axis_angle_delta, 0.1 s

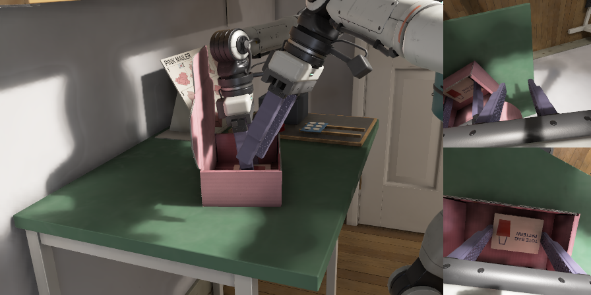R 519 18 835, -13 1 -99, 2 100 1, 107. L 506 206 945, 46 1 -89, 33 93 18, 50. Camera 481 904 1200, 10 -94 -33, -99 -9 -5

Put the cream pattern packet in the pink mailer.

right position: 0.0 0.0 -1.6; rotation: 0.05 -0.04 1.00 0.5; gripper: 12.2
left position: 0.0 0.0 0.0
